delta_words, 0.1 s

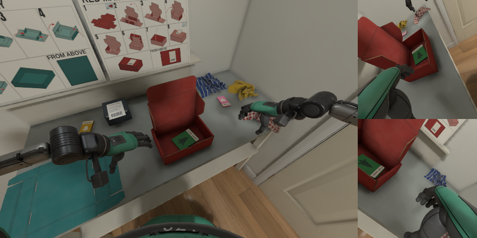R 286 429 351, -3 100 4, -50 -5 86, 70, tips 16 4 124, 21 89 125, 4 89 125, -12 90 122, -28 92 108. L -162 450 214, -6 100 3, -73 -3 -68, 96, tips 15 25 115, 21 -119 116, 4 -120 117, -13 -120 114, -28 -117 92. Base. Head 0 45. Camera 1362, 0 75 66, 100 0 0

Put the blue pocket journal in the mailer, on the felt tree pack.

R right 0 close 1t500500500i500500500m500500499r500500500l500500500 L left 74 away 14 tipnear 1 ccw 11t500500501i500500500m500500500r500500500l500499501 B500500500
